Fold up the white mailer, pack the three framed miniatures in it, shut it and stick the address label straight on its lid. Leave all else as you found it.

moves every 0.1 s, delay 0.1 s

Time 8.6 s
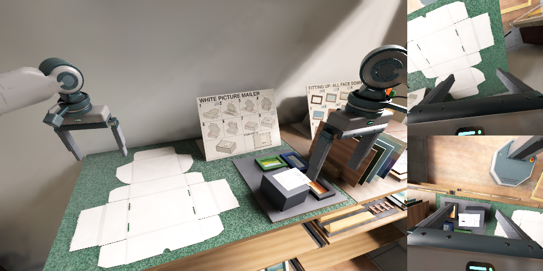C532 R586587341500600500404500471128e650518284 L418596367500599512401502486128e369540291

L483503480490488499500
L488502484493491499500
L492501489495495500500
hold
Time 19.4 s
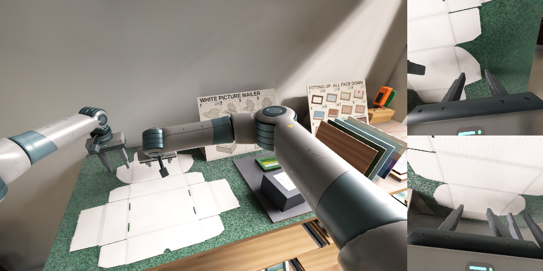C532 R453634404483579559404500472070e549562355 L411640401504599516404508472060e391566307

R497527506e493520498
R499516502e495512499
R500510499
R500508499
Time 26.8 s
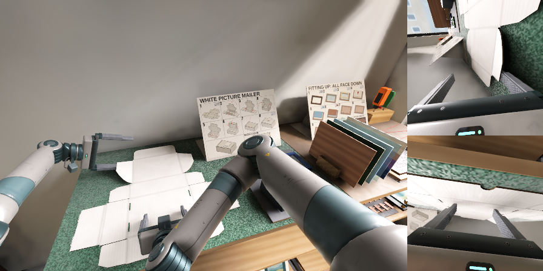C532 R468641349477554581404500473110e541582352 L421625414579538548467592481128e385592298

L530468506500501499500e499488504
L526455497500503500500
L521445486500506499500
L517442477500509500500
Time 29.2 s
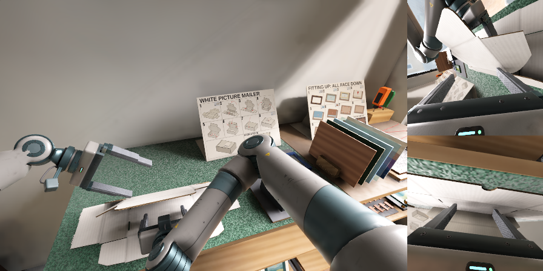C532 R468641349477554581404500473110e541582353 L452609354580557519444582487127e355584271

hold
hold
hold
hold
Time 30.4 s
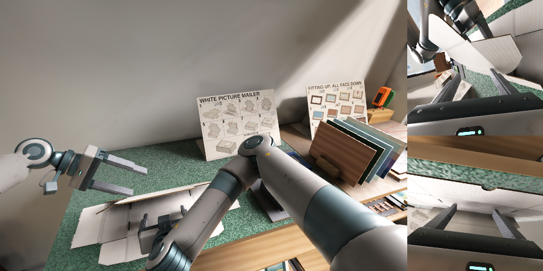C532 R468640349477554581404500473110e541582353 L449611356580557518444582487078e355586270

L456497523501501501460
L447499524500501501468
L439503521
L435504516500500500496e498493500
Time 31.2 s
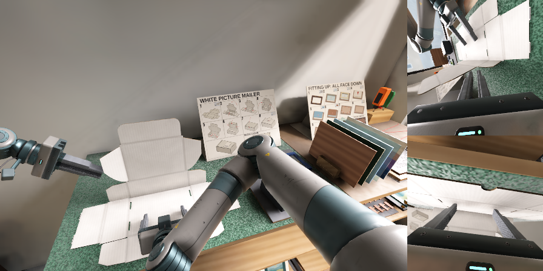C532 R468641349477554581404500473110e541582353 L413611366580557517444582488013e354583271

R505499494495498497500 L474508473513506511500
R506486488494495495490e506482505 L497509460520510516508e475498453
R508482485492487489500e513467508 L519510458526514519500e477499454
R509483482492478483487e521455510 L534511465528518520506e485500467
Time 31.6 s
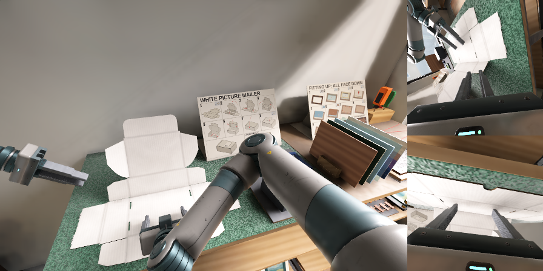C532 R469639346476558578405501470100e542581352 L405614357574563521434575505023e350582261

R511491480491471479500e528450509 L546514481527523520500e498503493
R512498481490468477492e531449507 L555517497526526520506
R511501482489468477500e530450505 L561520509525528521500
R511502482489468477491e527450502 L563520515525529521506
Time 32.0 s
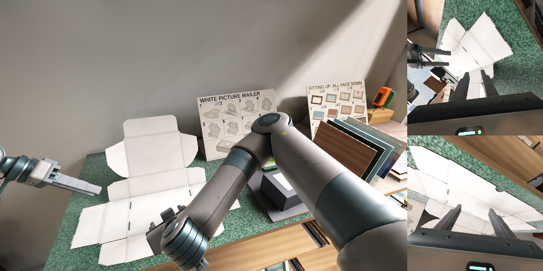C532 R472636341469571563421517442083e549566355 L419619352565572524426552542035e346583255

R510501481489468477500e522449500 L564520516524529521500
R510501480489467477492 L564520517524529521504
R510501481489467477500 L564521517523527519500
R510501481488467477491 L563523518521524517500
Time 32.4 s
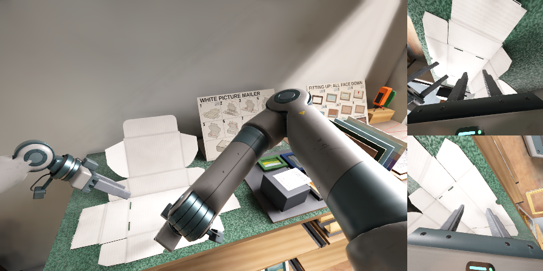C532 R475636335470585543453526416066e556550355 L439625357555580525437520575045e354585268

R510501481489468477500 L560526518514516512500
R510501481489468477492 L555529517
R510501480489468477500 L541533512
R509502481489468478497 L526534508
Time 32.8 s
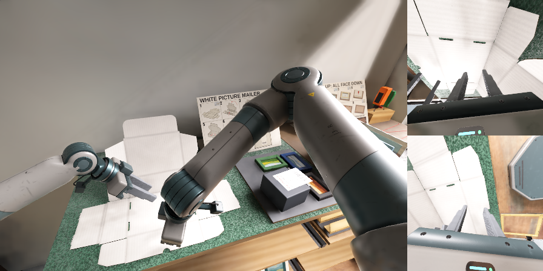C532 R478637329482595523492522403049e556537353 L457634363549582528450501587045e365589281

R508509484491474482500 L512529503501500500500
R506515488494481487500e479500498 L505522501
R504515493496489492500 L501517500
L500516499
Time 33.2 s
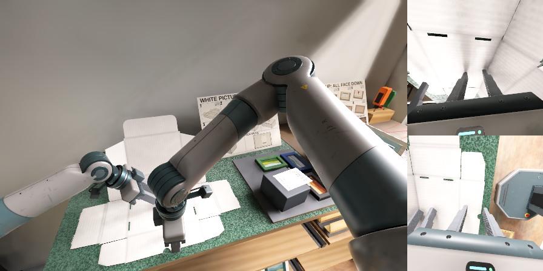C532 R480639325495599512521513403046e549532352 L462641364549582529450500587045e370594284

L500517499
hold
hold
hold
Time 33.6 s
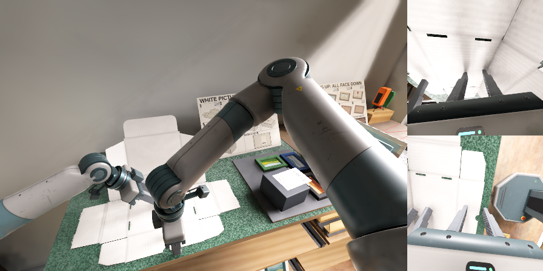C532 R480641324498599510526510404046e547532353 L462642365551581529450500587045e370595284

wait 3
R501501502
hold
hold
R501500501
hold
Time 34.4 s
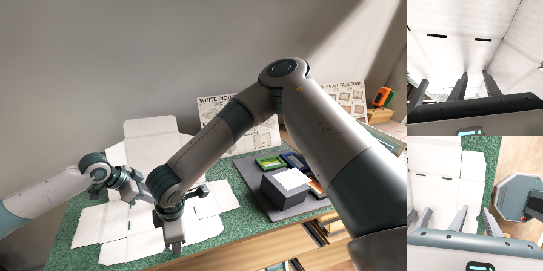C532 R480641325498599510526510404046e547533353 L462641365551581529450500587045e370595284

hold
R501505501
R500509501
R500510501
hold
R499504504
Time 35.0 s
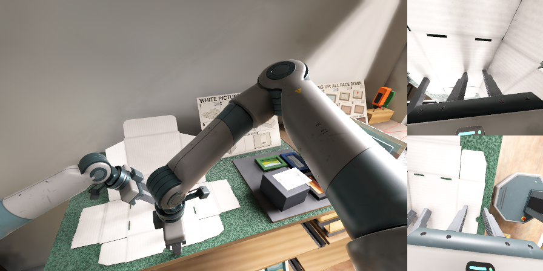C532 R480643325498600510526510404046e547534353 L462641365551581529450500587045e369595284

R498504508
R498503511
R497503514
hold
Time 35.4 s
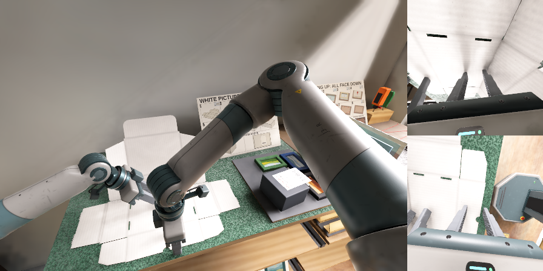C532 R480643326498600508526508404047e547534354 L462642366551581530450500587045e369596285

R498503509
hold
hold
R499496507
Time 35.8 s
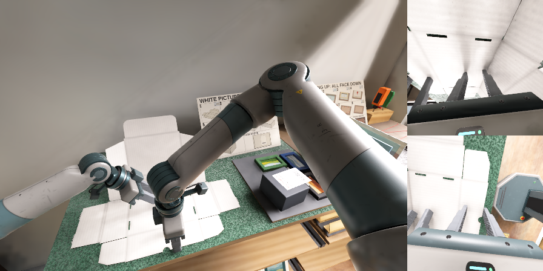C532 R480643327498600507526508404048e548535354 L462641366551581530450500587045e369596285

R499490507
R498483509
R498479510
R497479513
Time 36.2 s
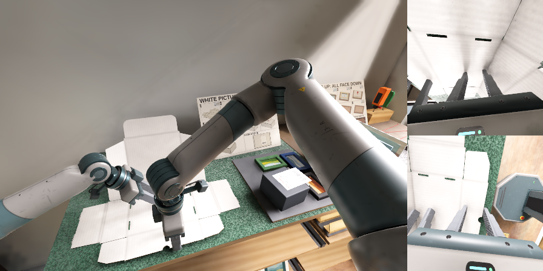C532 R480640328498600508526508404048e549533353 L462641366551581530450500587045e369596285

R496480515
R496481517e505484496
R495483519
R495485521
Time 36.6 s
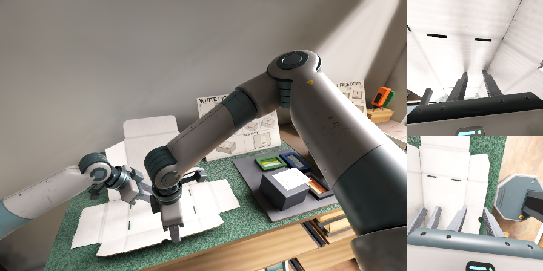C532 R479634330499600507526508404048e550529353 L462642366551581530450500587045e369596285

R495487519504501502500
R500491502510501503500
R506500482516500505500
R510520469522500506500
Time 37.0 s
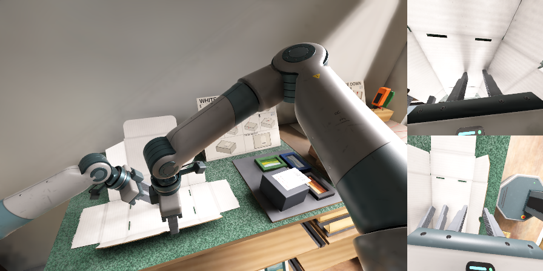C532 R478630332497599511526512404047e552525351 L462642366551581529450500587045e369596285

R510535467523500506500
R505535479518500505500
R500524494511500504500
R497511508
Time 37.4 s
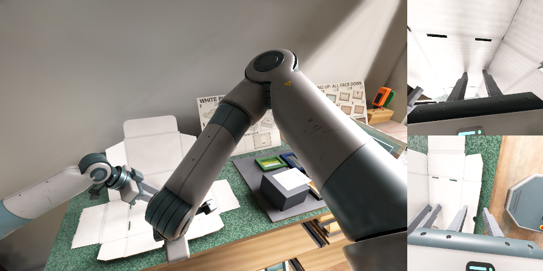C532 R481639323492594534525535410046e539528351 L462642365551581530450500587045e370596285

R496504515
R495493520
R495484522
R495478523e516476495
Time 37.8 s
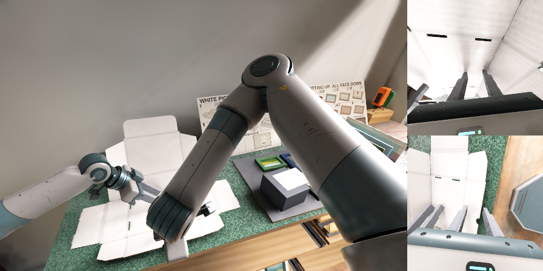C532 R480639328491593536524537410046e537531351 L462642365551581530450500587045e370596284

R494477526499500500500
R493480531495500499500
R492485533488500497500
R492490534481501495500
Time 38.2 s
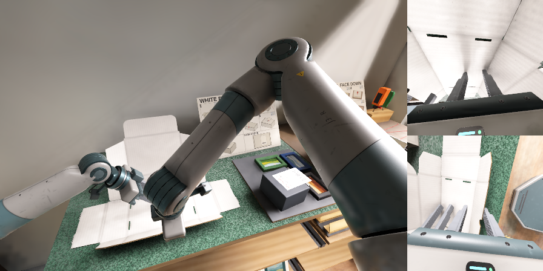C532 R478633334491594534525535410047e543523350 L462641366551581530450500587045e370596285

R492495533478501495500
R491499533482500496500
R490503534
R490509535
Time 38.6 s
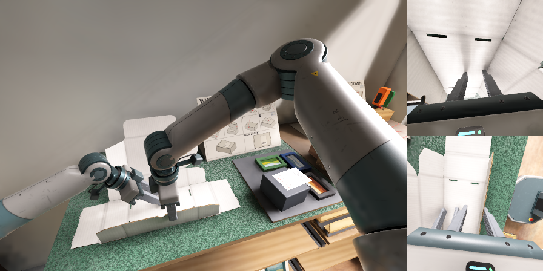C532 R475630345498599512526512404047e550523350 L462641365551581530450500587045e369596285

R491514533
R493513525500501501500
hold
hold
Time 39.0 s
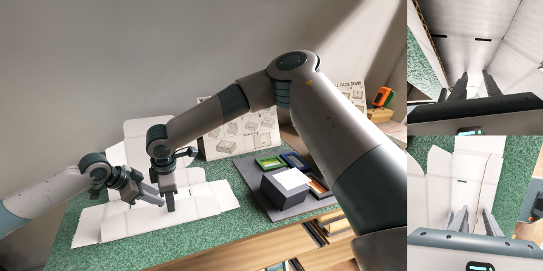C532 R473633353498600509526509404047e550529352 L462641365551581530450500587045e369595284

hold
hold
hold
hold
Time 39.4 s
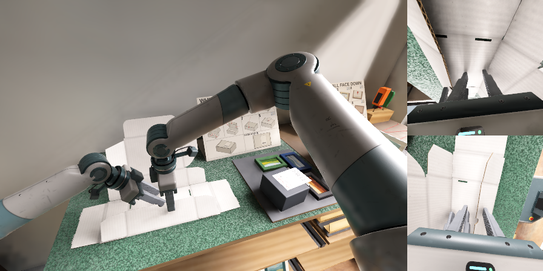C532 R473634354498600509526509404047e550530353 L462641365551581530450500587045e369596285

hold
hold
R504494488e501489497
R508486472e504480494
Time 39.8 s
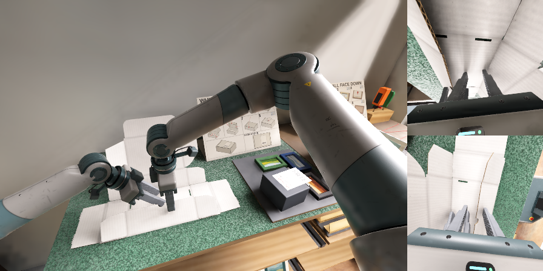C532 R473634354498600509526509404047e550530353 L462641365551581530450500587045e369596285

R514474460e508471491
R518468458500502501489
R524469466498513505500
R530475474494525510488
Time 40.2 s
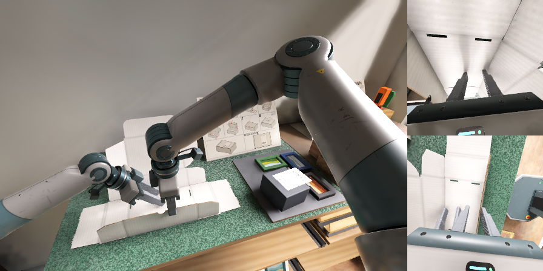C532 R477626343497599510525511404035e553522350 L462641365551581530450500587045e370596284

R534481482492536515500
R537485486491541517489e574500492
R538489488490542518500e577504488
R538493489490542517497
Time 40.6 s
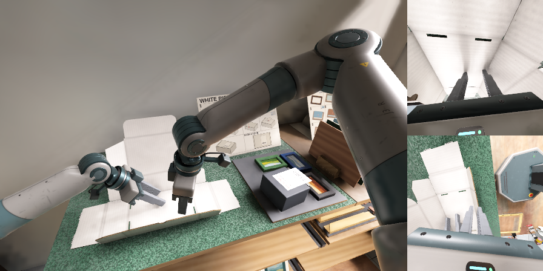C532 R487619337484599507486504401012e571519348 L462642365551581529450500587045e369596284

R540500491488542517500
R541507492485542516500
R544516494482541515500
R545522496480540515491
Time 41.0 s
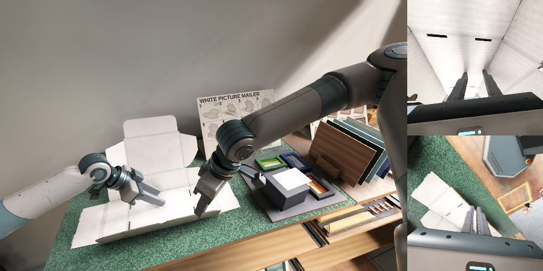C532 R498619334470595505448489415008e596524343 L462642365551581530450500587045e369596284

R545526497479539515500e581550462
R542529498480538515500e575549457
R529533502486533514500
R514536507493526512500
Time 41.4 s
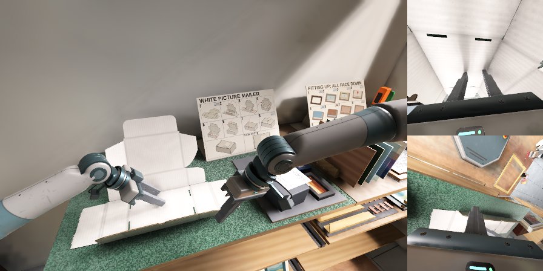C532 R513627333454589501421459455000e622539332 L461642365551581529450500587045e369595284

R496537517500517509500
R485533525504509505500
R483520533503504502500e482509517
R485505538500500500500e479491517 Le502503501
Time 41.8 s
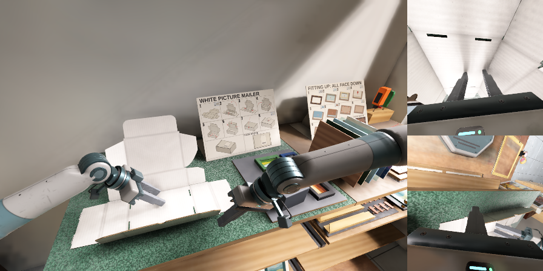C532 R513638338446584509418451471000e629551328 L461642365550581529450500587045e369595285

R485492539496499499500e474477518
R479484536494498498500e471474520
R471482528492498498500e462477524
R463484521492498498500
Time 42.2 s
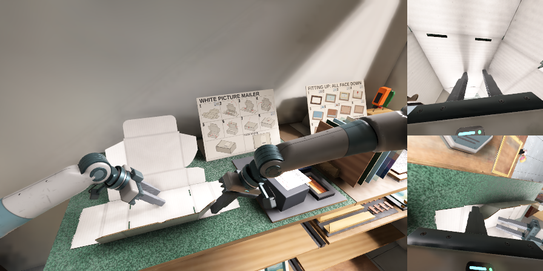C532 R508636350447585505418450472000e622547334 L461641365551581529450500587045e369595285

R458487511492498498500
R455492502492498497500
R457499491491498497500
R460504482491498498500e455501521
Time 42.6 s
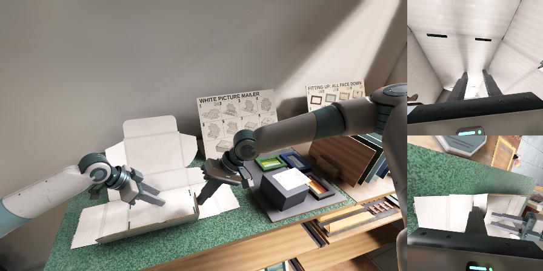C532 R495633353450587495417451475000e608543342 L461642365551581529450500587045e369595285

R467511473492498499500e464501516
R475514469e470502512
R484512475497499500500e479503508
R492507485e489502504
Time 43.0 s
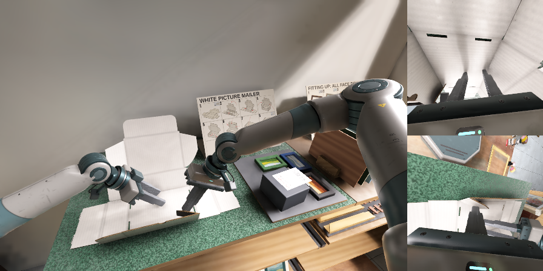C532 R485635345452587488416450477000e595542348 L462641365551581529450500587045e369594285

Re495502502
R500501498500500500500
hold
hold
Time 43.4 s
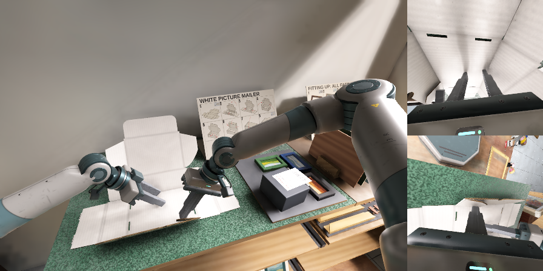C532 R483636343452587487416450477000e593543349 L462642365551581529450500587045e369595284

hold
R509495514501500500500
R520489528503501501500
R534487536507502502500
R544491535509503502500
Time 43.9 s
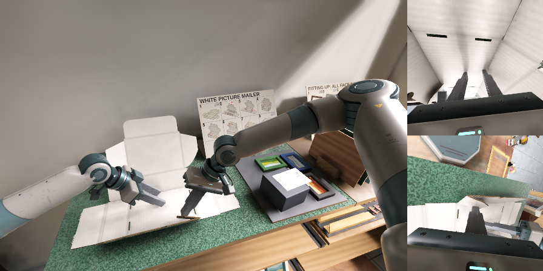C532 R485635346452587488416450477000e596543348 L462642365551581529450500587045e369595284

R547500539508502502500
R546507546504501501500e537514482
R542512552499500501500e525519488
R538511555493498501500
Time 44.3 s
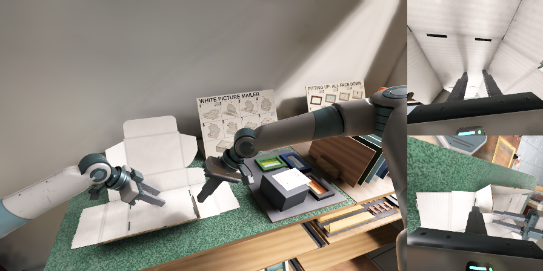C532 R499634359449586496417450475000e610545342 L461642365551581529450500587045e369595285

R531508553486497502500
R525505549480495504500
R516503545477494505500
R508502542477494506500
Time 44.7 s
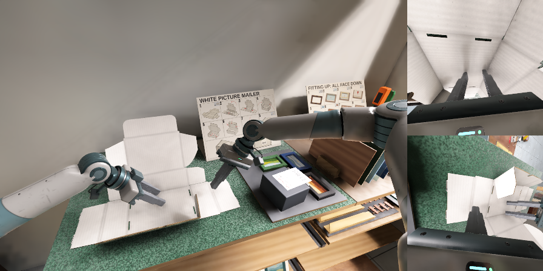C532 R510636374449585487418447478000e612552341 L461641365551581529450500587045e369594285

R500501541480494506500
R486503543486496504500e434526526
R472506540e430520524
R457509524e440513518
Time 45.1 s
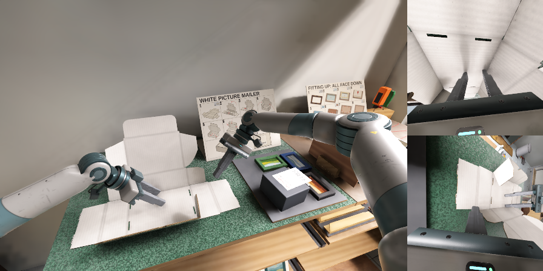C532 R512637389445574462423437488000e597563349 L461641365550581529450500587045e369594284

R454511504501500499500e463507509
R469508485504502500500e499497501
R488502472506503501500
R500492465510504502500
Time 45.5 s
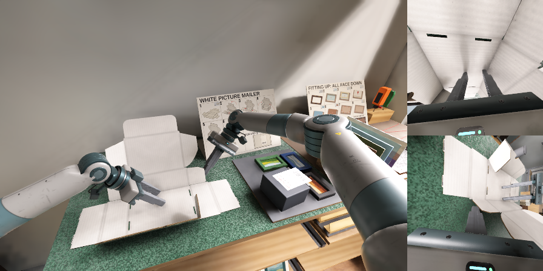C532 R499639393445573460424437488000e583566353 L462641365551581529450500587045e369594284

R500484461512505503500
R491480460513505503500
R481481463513505504500
R470485468513504504500e515479493
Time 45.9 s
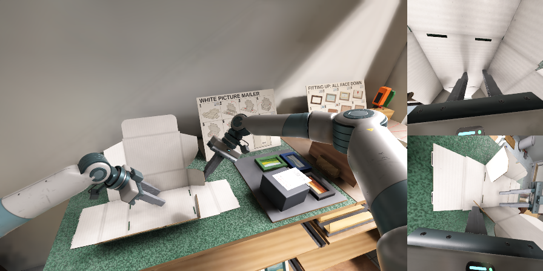C532 R498636382442576472424437485000e599559348 L461641365551581529450500587045e369594284

R462491475513504504500e500478499
R457498485513505504500
R455504494513505504500
R456510505511504504500
